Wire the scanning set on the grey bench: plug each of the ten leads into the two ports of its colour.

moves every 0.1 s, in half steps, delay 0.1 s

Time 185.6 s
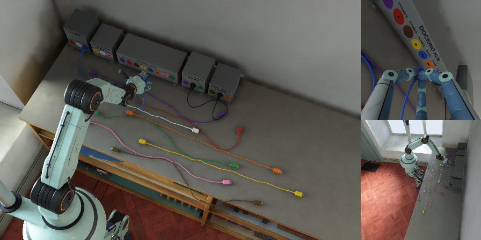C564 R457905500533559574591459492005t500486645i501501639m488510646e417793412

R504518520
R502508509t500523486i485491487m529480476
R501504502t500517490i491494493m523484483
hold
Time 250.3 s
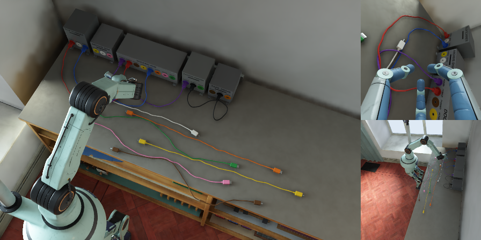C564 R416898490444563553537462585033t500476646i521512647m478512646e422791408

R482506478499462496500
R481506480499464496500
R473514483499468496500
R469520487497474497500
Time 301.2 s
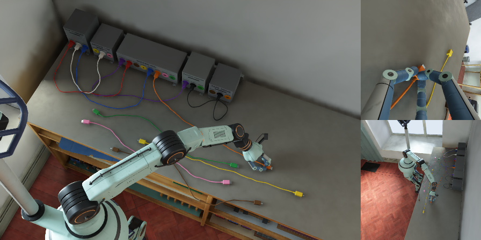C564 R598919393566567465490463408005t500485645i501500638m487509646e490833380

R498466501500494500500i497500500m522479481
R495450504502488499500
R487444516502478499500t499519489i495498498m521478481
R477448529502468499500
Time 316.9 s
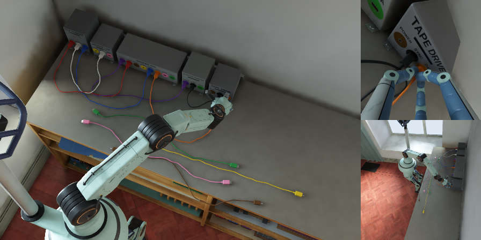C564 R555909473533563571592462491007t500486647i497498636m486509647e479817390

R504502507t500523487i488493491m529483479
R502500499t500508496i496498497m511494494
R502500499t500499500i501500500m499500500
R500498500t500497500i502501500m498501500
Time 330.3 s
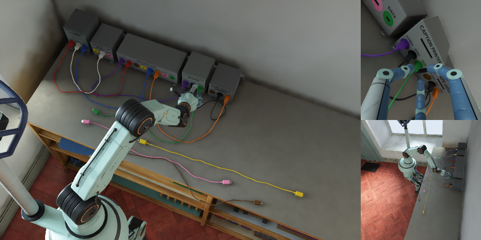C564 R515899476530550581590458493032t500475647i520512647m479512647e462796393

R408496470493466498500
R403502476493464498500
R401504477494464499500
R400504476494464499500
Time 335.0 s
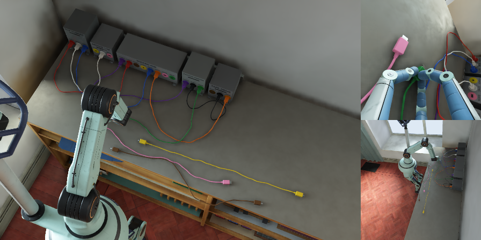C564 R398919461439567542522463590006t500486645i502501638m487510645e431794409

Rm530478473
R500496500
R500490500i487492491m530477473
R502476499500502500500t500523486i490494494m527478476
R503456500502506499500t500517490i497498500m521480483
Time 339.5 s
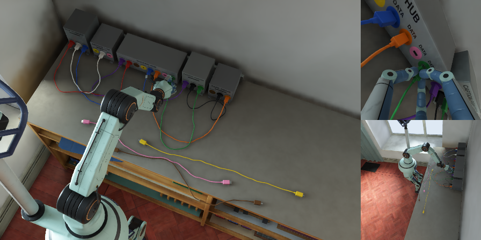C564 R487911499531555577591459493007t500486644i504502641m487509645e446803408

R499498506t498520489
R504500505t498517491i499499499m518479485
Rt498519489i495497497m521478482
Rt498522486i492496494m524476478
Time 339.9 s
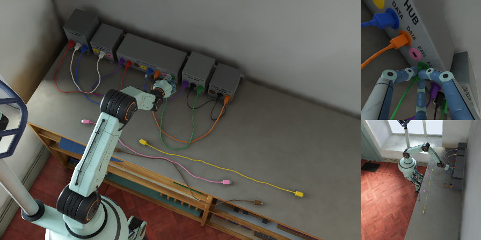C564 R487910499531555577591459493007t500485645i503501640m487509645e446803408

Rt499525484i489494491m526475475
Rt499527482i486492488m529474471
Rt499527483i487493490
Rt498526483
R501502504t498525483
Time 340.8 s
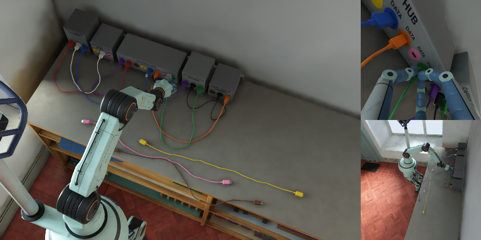C564 R487910500531555577591459493005t500485645i501500637m486508645e446803408

R507502518t498525484i490494493m529474472
R508502522t498526483m528475474
R509502524t500525485i485492488m531482475
R506504521
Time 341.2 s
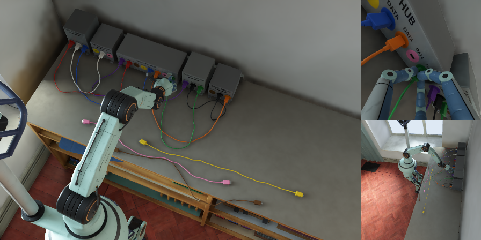C564 R488910501531556577591459493005t500485645i500500637m486508645e446804409

hold
hold
R505504519
R505502522
R506502521502500499500
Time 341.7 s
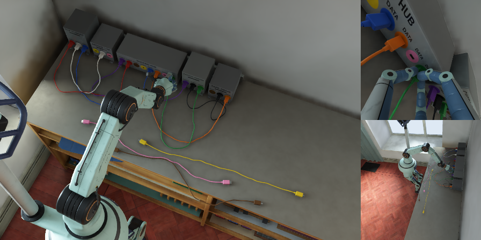C564 R488910501531556577591459493005t500485645i500500637m487509645e446804409

R511504520
R512506518
R510510518
R506510521
R502510522
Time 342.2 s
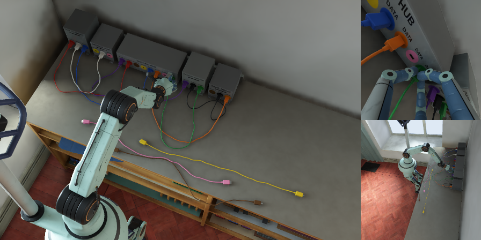C564 R488910501531556577591459493005t500485645i500500637m487508645e447804409

R505508522
R506506521
R508506519
hold
hold
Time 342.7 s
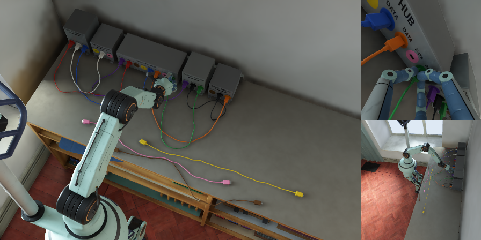C564 R488910501531556577591459493005t500485645i500500637m487508645e446804409

R502504509t500513494i492496495m517490490
R500502500t500501500i499500500m501500500
R500500500t500498500i501501500m498501500
R500500500m499500500
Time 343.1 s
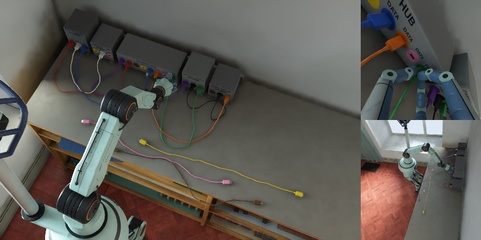C564 R488910501531555577591459493007t500484645i501500637m485510645e446804409

R500492497
R496482493i501500500
R493470482
R489460470
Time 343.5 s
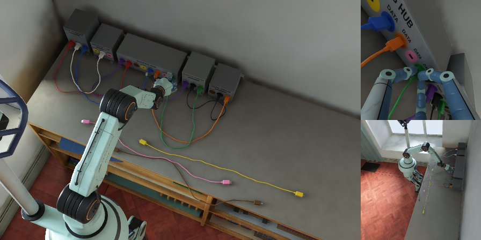C564 R487907500531555577591458493009t500483645i501501637m484510645e446802408

R484454459t500499501i508505505m499500501
R479456452t500498501i512507507m498500501
R481470458t500497501i512507507
R487486469i509505505
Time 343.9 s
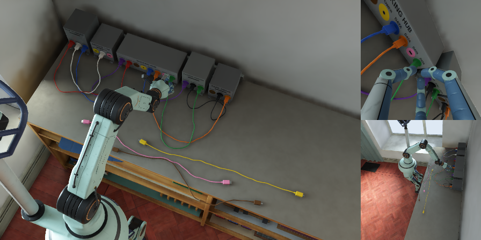C564 R484898491531555577591458493017t500481646i510506642m483510646e443791402

R495496484i506503503
R499498496m499501500
Ri502501501
hold
Ri501501500
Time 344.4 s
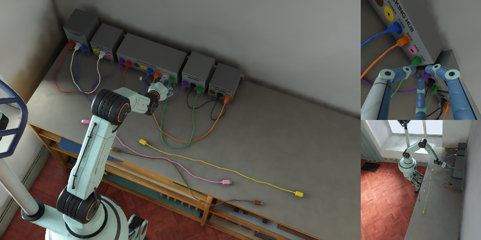C564 R483897488531555577591458493025t500480646i518510647m482510646e442788399

B500495500
B500486500
B500478500
B500475500
B501476500
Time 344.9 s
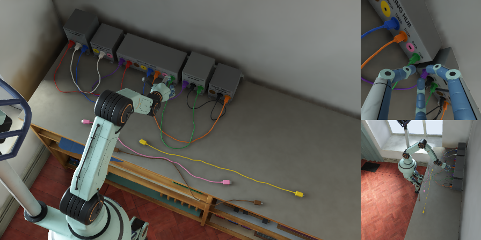C564 R487897486531555577591458493026t500480646i518510646m482510646e447788398

B501481500
B500491500
hold
hold
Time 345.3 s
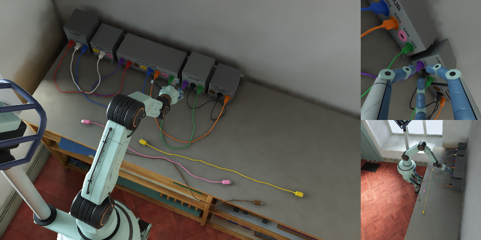C564 R496897483531555577591459493026t500480646i518511646m482511646e455788395

hold
hold
hold
hold
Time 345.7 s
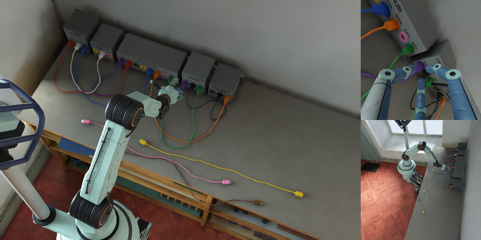C564 R495897483531555577591458493026t500480646i518511646m482511646e454788395

R500500490t500496500i502501500m497501500
R505500475500502500500i503502500m497502500
R526500456500506500500
R547502441498512501500
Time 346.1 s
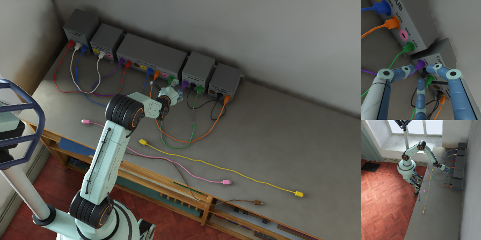C564 R495897481532555577591458492030t500477646i520511646m480511646e455787394

R564502432500520503500
R574502429500526503500
R578504425497528503500
R578502425497528503500
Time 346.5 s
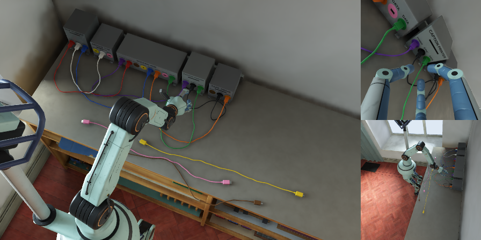C564 R508897467541556572590460481033t500476646i521512646m479512646e459785389

R577502427500528503500
R578502425500530503500
R578504425497530503500
R577502427497528503500
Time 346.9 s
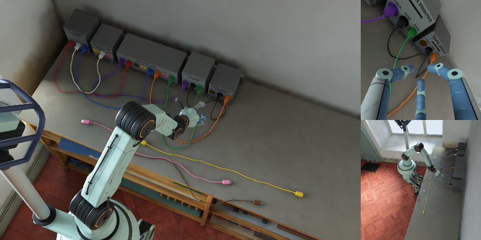C564 R525898450553558562585462463033t500476646i521512646m479512646e465784384

R577502427498528501500
R578502428498528501500
R578502428497530503500
R578502428497530503500
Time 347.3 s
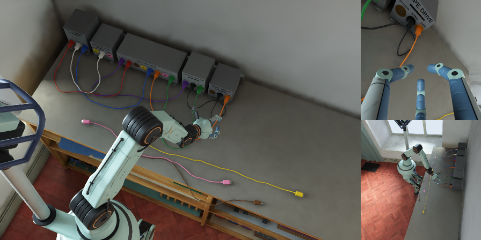C564 R543898434564560549576463446033t500476646i521512646m479512646e471784379

R577504427498528501500
R578504425500528503500
R577502427500528503500
R578500428498530501500
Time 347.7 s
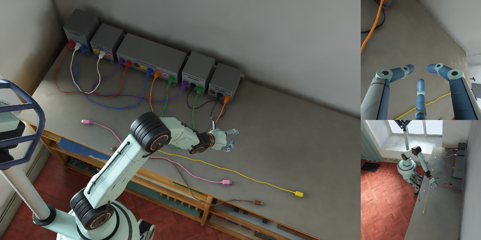C564 R560899417571562534564464432033t500476646i521512646m479512646e477786375

R578502428497530503500
R580502427497528503500
R578502425498528501500
R578502425498528501500
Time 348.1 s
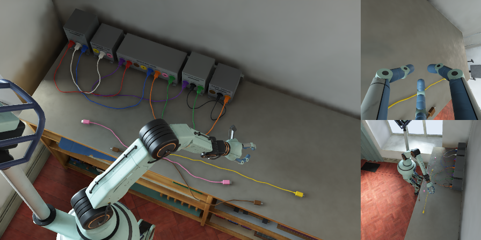C564 R577900401575563517549464420033t500476646i521512646m479512646e484789370

R578502428498528501500
R580502427500530503500
R580502427500530503500
R580504427497528503500
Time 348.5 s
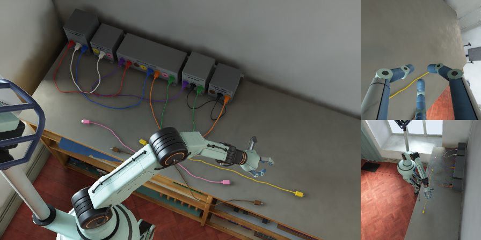C564 R594900385576565500531464412033t500476646i521512646m479512646e492795365

R579512433497526503500
R577524437498526501500
R563540454498522501500
R547550469498516501500
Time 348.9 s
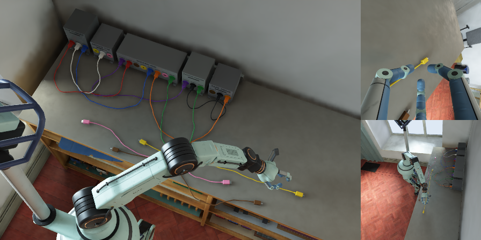C564 R611903370573567485514463408033t500476646i521512646m479512646e501806361

R530542483
R516526495499504498500
R506510501
hold
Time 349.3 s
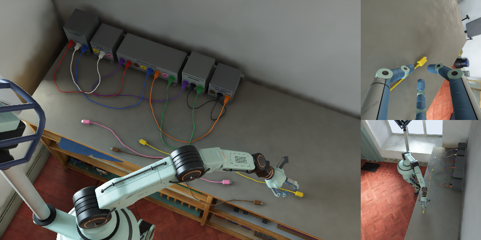C564 R619912365571567478507463407033t500476646i521512646m479512646e506819360

hold
R500500500
R504500499
R521502494
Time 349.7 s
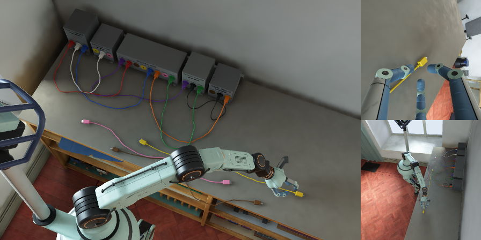C564 R619912365571567478507462408033t500476646i521512646m479512646e506819360

R538504487500504500500
R546512483501506502500
R544518484
R530524489502502499500
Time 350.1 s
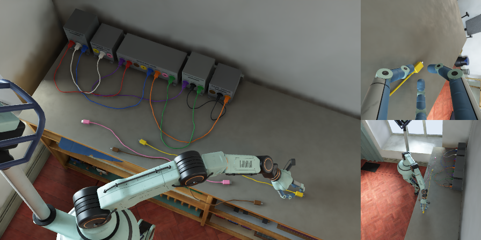C564 R627914362570568476504463407033t500476646i521512646m479512646e509827358

R513526494
R506522498
R504514499
R503506500
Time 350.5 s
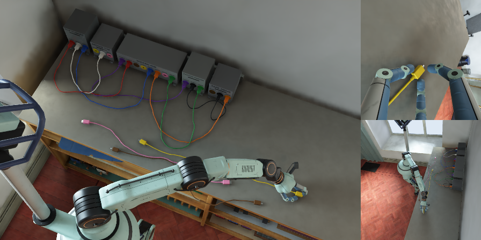C564 R630919361570567476504464407033t500476646i521512646m479512646e511836357

hold
Rt500499501
Rt500504501i495497500m504497500
Rt500510501i490494500m509494500
Rt500511500i490494500m510494500
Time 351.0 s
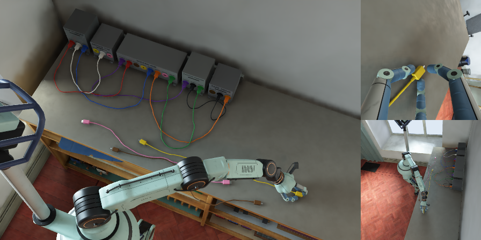C564 R630919361570567477504464407028t500479647i519511647m481511646e511837357

Rt500511495i487492493m513492493
Rt500517489i480488485m522486484
Rt500516490i484491487
Rt500516491i490494493m518483486
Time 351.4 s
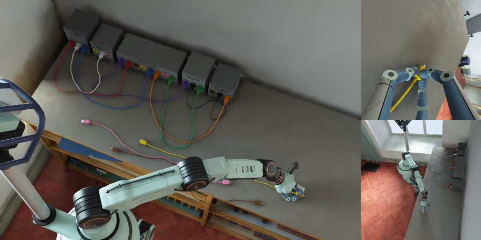C564 R630919361570567476504464407007t500485645i504502640m488511645e511837357

Rt500517490i491496495m519482484
Ri492496496m520481484
Ri492497496
hold
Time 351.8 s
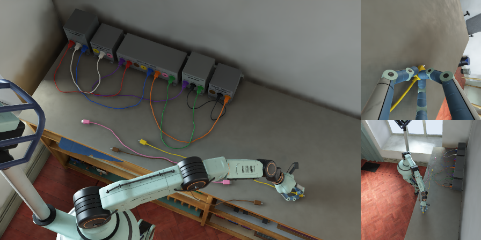C564 R630919361570567476504463407006t500485645i503501639m488510646e511837357

Rm520480483
R500494500
R498484501i493497497m520479482
R497466500500498500500
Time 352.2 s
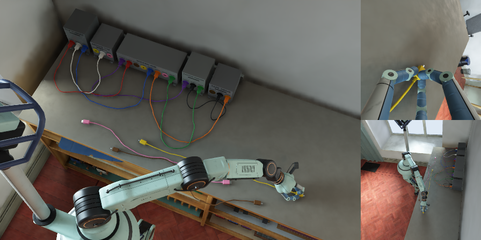C564 R630919361570567476504463407006t500485645i502501639m487510646e511837357

R493452504500496500500
R476442517499492498500t500518490i494499497m520479482
R455440534497488500500
R434458549497484500500
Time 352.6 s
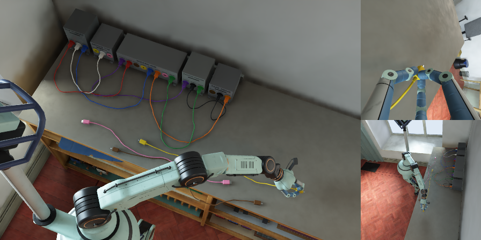C564 R626908364572566479508463407006t500485645i502501639m487509646e509826357

R419478559499480498500t500520488m522477479
R414494563499480498500t500523486i491497494m525476476
R410500564499480498500t500525484i488495492m528474472
R411502562499482498500t500526482i487495491m529474470
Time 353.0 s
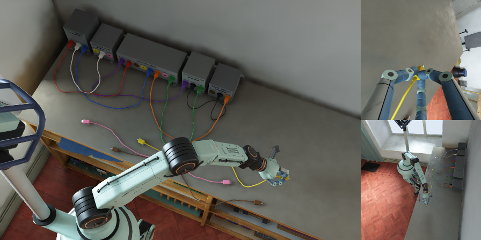C564 R609903377575565489520461410006t500485645i502501639m487509646e500807363

R413500564497480500500m529473470
R413500564497480500500i488496492
R414500563499480498500
R414500563497480497500t499521487i494499498m523475477
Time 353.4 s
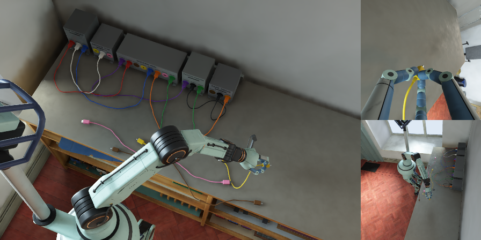C564 R590903391577564499533459415005t500486645i502501639m487509646e492797369

R415500564497480497500t499519489i498502500m519476480
R417500563499482498500t499519489i498502501m521475479
R416500561499480498500t499519489
R413500564499480498500t499521487i497499498m522474477
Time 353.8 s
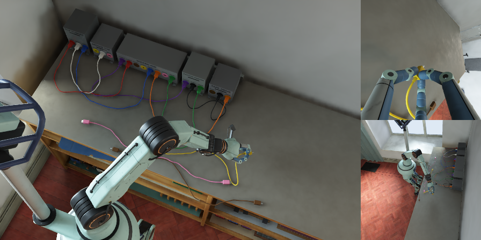C564 R572903404578562510544457421007t500485645i502503640m487509646e483792375

R413500564499480498500t499522486i495497496m524474475
R415500564497480497500t499522486
R414500565497480497500t499524485i493496496m525473474
R414500565499480498500t499524484i494496496m525473473
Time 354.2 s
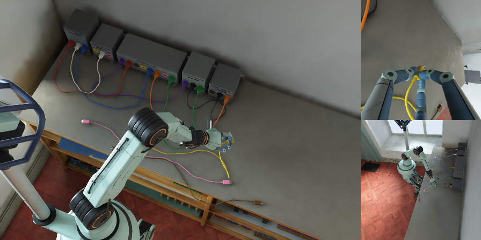C564 R553903419577560521555455429007t500485645i502503640m487509645e474788381

R416500561499480498500t499524484
R416500561497480497500t499524485
R413500564497480497500t499525484i493495495m526472471
R415498564499480498500
